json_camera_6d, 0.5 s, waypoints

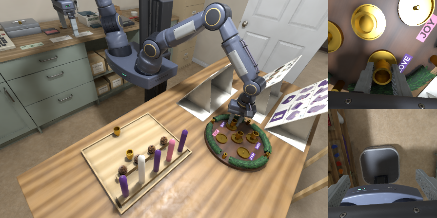R -441 -376 775, -8 71 70, -71 -53 46, 110. L 347 67 820, -9 71 69, -94 -28 17, 28. Base. Camera 643, 9 -71 -69
{"right": {"position": [-0.441, -0.376, 0.775], "rotation": [-0.696, 0.457, -0.553, -0.713, -0.532, 0.458], "gripper": 0.110}, "left": {"position": [0.347, 0.067, 0.820], "rotation": [-0.317, 0.641, -0.699, -0.945, -0.280, 0.171], "gripper": 0.028}, "base": [0.000, 0.000, 0.000]}

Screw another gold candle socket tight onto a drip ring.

{"right": {"position": [-0.441, -0.377, 0.775], "rotation": [-0.696, 0.457, -0.554, -0.713, -0.531, 0.458], "gripper": 0.110}, "left": {"position": [0.347, 0.065, 0.820], "rotation": [-0.976, 0.083, -0.203, -0.203, -0.692, 0.693], "gripper": 0.023}, "base": [0.000, 0.000, -0.001]}
